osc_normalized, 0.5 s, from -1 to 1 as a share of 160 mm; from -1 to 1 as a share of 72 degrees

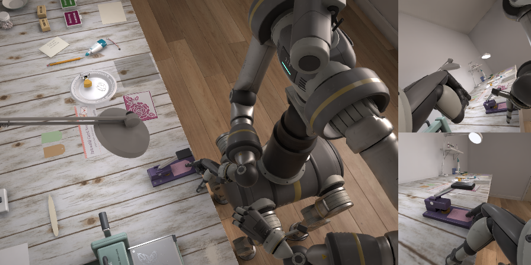R 441 40 776, 67 -2 -74, 5 -100 7, 59, tips 13 -10 103, 14 88 104, 5 36 62, -8 34 55, -18 33 50. L 398 260 962, 22 -71 -67, -44 54 -72, 0, tips 18 -37 68, 15 -40 105, 5 -36 63, -8 -34 56, -19 -32 51. Camera 708 584 1944, -25 -50 -83, -94 35 7

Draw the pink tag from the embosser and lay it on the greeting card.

[-0.133, -0.004, 0.046, 0.000, 0.000, 0.000, -0.49, 0.000, 0.000, 0.000, -0.005, 0.007, 0.000, 0.000, 0.000, 0.000, 0.000, 0.000, 0.000, 0.000, 0.000, 0.000, 0.000, 0.000, 0.000, 0.000, 0.000, 0.000, 1.00, 0.000, 0.000, 0.000, 0.000, 0.000, 0.000, 0.000, 0.000, 0.000, 0.000, 0.000, 0.000, 0.000, 0.000, 0.000]
